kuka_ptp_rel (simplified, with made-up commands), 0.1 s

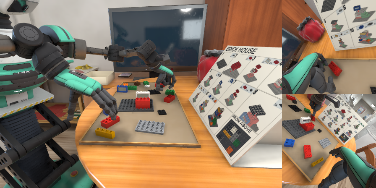R joints 107 46 -88 121 -114 65 -133, 499 -27 100, -1 0 -100, 82 57 0, 96, tips 15 -12 123, 21 106 124, 4 107 126, -13 107 122, -28 104 102. L joints 87 54 -69 95 41 -102 90, 609 347 66, -3 5 -100, -52 -85 -2, 22, tips 16 -21 106, 16 -73 108, 7 -44 74, -10 -41 66, -22 -40 59. Torso joints 136. Base. Camera 778 -288 287, -40 85 -34, 91 42 -3

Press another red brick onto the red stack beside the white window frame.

L: PTP_REL {A1 -0.34, A2 -1.72, A3 0.44, A4 -2.78, A5 -0.54, A6 -1.68, A7 3.36}
